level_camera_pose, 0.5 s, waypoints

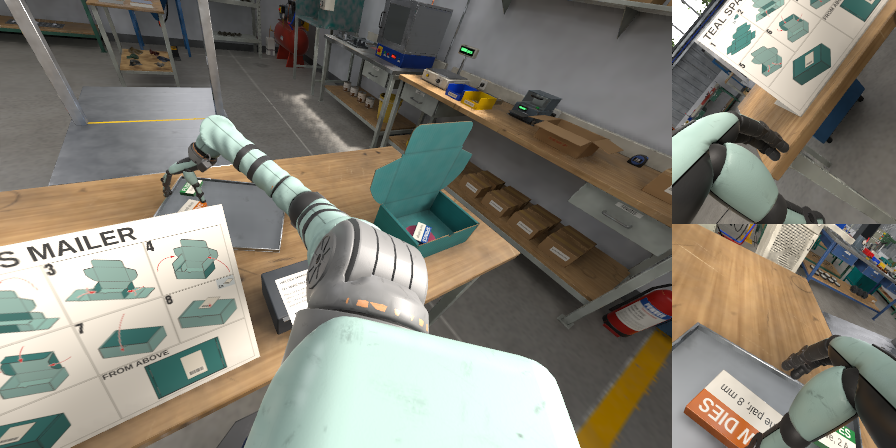R -328 466 522, -2 98 -21, -99 0 10, 80, tips 13 -7 104, 18 85 105, 3 85 105. L -389 450 -247, -6 98 20, 27 21 -94, 62, tips 12 -2 104, 17 -76 105, 4 -77 106. Base. Head -76 42. Camera 1336, 11 69 71, 99 -16 0
R418616380498598479401500510080t500500500i500500500m500500500 L403612188494598520527521406062t500500500i500500500m500500500 B500500500 E500500

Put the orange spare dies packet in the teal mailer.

R418624378497597478401500514059t500511500i500489500m500490500 L403612188494598520527521406060i500501500
